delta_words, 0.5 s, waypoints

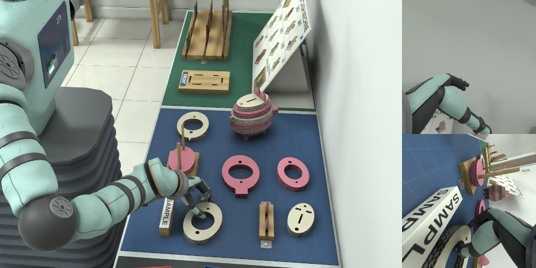R -2 862 829, 52 84 -18, 33 0 94, 24, tips 13 14 105, 13 65 105, 5 37 62. L 55 360 1288, 22 44 -87, -97 17 -16, 81, tips 13 10 103, 18 -89 104, 3 -89 105. Base. Camera 877, -1 61 79, 100 2 0

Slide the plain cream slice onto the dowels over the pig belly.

R close 7t500504500i499496500m500500500 L right 0 tipaway 0 B500500500
